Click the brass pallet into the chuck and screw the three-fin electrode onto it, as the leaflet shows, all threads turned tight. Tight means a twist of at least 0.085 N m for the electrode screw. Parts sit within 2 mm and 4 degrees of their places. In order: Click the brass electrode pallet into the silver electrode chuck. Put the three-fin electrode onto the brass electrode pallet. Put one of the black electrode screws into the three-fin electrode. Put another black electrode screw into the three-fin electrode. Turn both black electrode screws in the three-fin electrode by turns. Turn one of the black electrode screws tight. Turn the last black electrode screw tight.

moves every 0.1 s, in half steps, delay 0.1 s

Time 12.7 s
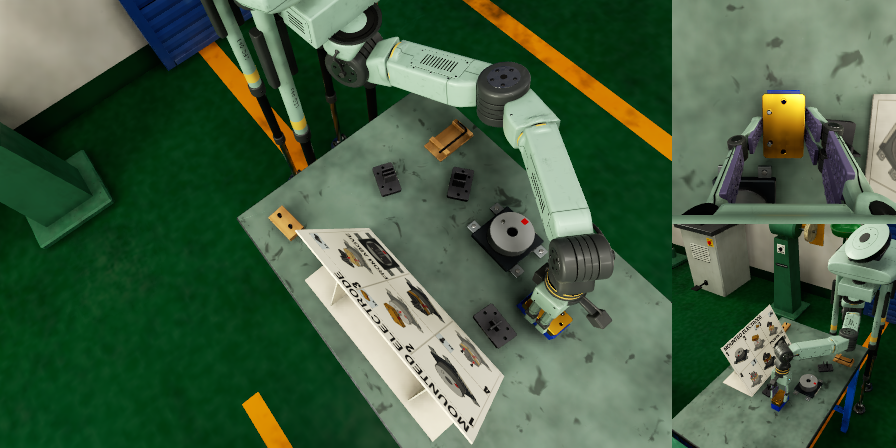C568 R576723285512598484420500439050e557680382

hold
hold
hold
hold
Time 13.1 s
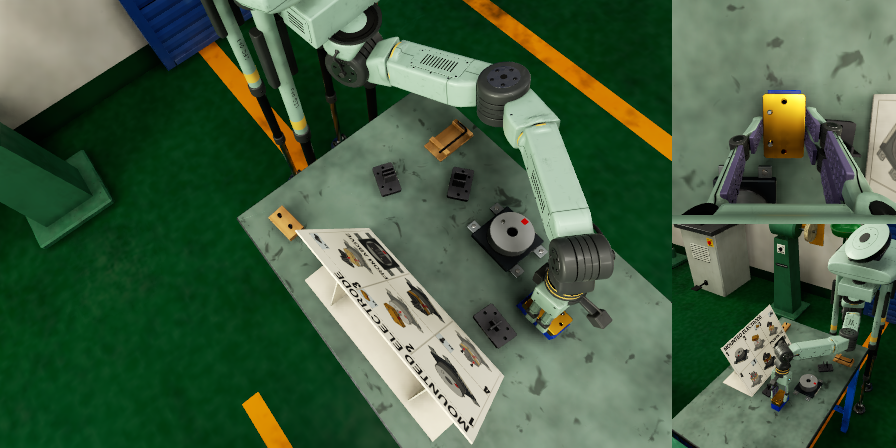C568 R576723285512598484420500439050e557680382

R500484500
R500468500
R499450501
R499438501499500499500
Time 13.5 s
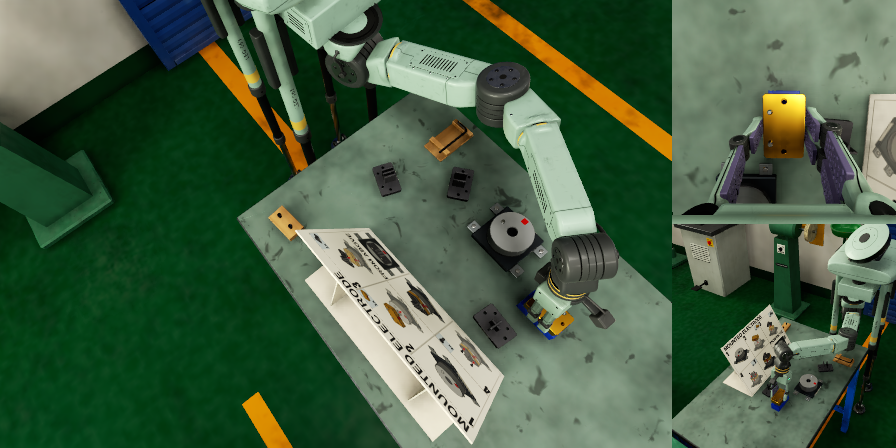C568 R576720285512598485420500440050e557679382

R497440500
R497454500
R500472500
hold
